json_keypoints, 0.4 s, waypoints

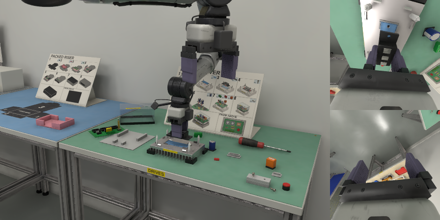R 513 -61 1233, 0 0 -100, 0 100 0, 94. L 100 139 934, 0 1 -100, -50 87 1, 35. Base. Camera 1050 -487 1349, -83 49 -28, 50 86 1
{"right": {"points": [513.3, -60.7, 1352.8, 513.1, -117.8, 1232.9, 513.1, -3.8, 1232.8]}, "left": {"points": [100.3, 137.4, 1054.2, 86.2, 162.6, 934.5, 113.7, 114.6, 933.9]}, "base": [0.0, 0.0, 0.000]}

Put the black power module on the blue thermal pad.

{"right": {"points": [513.4, -59.9, 1352.8, 513.4, -116.9, 1232.8, 513.3, -2.9, 1232.8]}, "left": {"points": [95.8, 135.7, 1031.2, 84.0, 156.7, 911.4, 106.9, 116.7, 911.0]}}
